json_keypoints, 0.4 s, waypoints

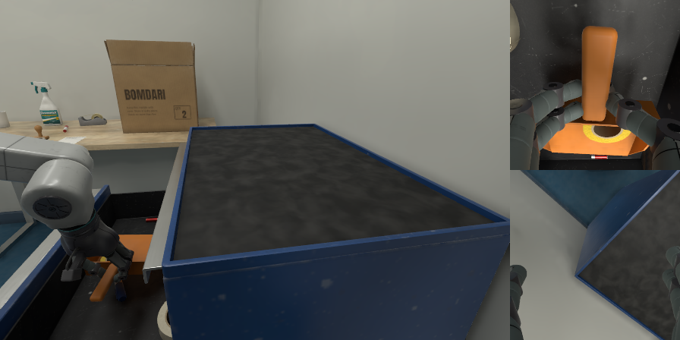R 526 -112 1261, 0 0 -100, 0 100 0, 126, tips 0 -75 146, 12 74 147, -12 74 147. L 442 425 755, 24 18 -96, -60 80 0, 17, tips 0 17 145, 12 -17 146, -12 -17 146. Camera 262 -63 1159, 77 52 -37, 56 -83 1
{"right": {"points": [526.4, -111.8, 1381.2, 526.0, -185.1, 1261.3, 526.2, -39.0, 1261.0], "thumb": [0.0, -74.9, 145.6], "index": [11.5, 73.6, 146.7], "middle": [-11.5, 73.6, 146.7]}, "left": {"points": [413.8, 403.5, 869.6, 430.9, 439.9, 755.0, 453.4, 410.2, 755.0], "thumb": [0.0, 17.2, 145.0], "index": [11.5, -17.0, 145.9], "middle": [-11.5, -17.3, 146.2]}}

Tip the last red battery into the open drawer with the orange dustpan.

{"right": {"points": [526.1, -112.6, 1381.2, 525.9, -185.8, 1261.2, 526.1, -39.7, 1261.1]}, "left": {"points": [413.8, 402.2, 854.6, 435.6, 432.8, 740.1, 449.3, 414.8, 740.1], "thumb": [0.0, -13.8, 128.0], "index": [11.5, 9.1, 133.8], "middle": [-11.5, 8.8, 132.9]}}
